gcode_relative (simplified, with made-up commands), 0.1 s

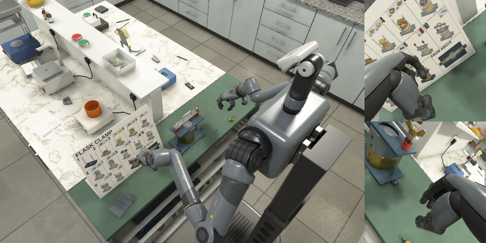R 432 -186 1039, 1 1 -100, 93 38 1, 26, tips 17 26 123, 25 68 124, 6 69 124, -13 40 66. L 451 350 1034, 1 0 -100, -100 -2 -1, 19, tips 17 -21 108, 26 -71 109, 6 -44 75, -13 -40 67. Base. Camera -144 700 2180, 46 -44 -78, -69 -72 0

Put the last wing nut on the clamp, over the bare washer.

T1 G91 G1 X-4.2 Y-11.3 Z-17.7 A0.1 B0.0 C-3.8 S30.1
